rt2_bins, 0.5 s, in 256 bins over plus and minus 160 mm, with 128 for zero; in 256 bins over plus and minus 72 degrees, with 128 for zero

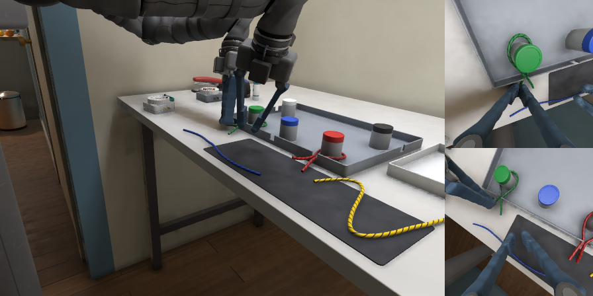R 600 138 861, -19 30 -93, 96 -12 -24, 13. L 528 261 825, -2 -30 -95, 39 -88 27, 1. Camera 657 -457 1042, -17 91 -38, 98 20 2

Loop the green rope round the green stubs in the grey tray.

0 128 128 128 128 128 128 228 132 124 126 129 124 140 255
